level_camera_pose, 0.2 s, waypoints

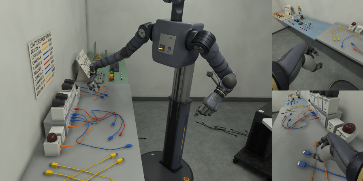R -286 716 1629, 51 79 -34, -56 1 -83, 16, tips 15 25 124, 15 68 125, 7 44 74, -10 40 66, -22 39 60. L 345 536 987, -47 85 23, 44 0 90, 17, tips 15 -24 124, 15 -69 125, 6 -43 74, -10 -40 66, -22 -39 59. Base. Camera 776, 2 40 92, 100 -5 0
R428679657551579466444501417016t500500500i500500500m500500500r500500500l500500500 L586634497453585523544500590017t500500500i500500500m500500500r500500500l500500500 B500500500

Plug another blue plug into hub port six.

R430681658552579466445500416016 L586634497453585523544500590016i500501500r500501499
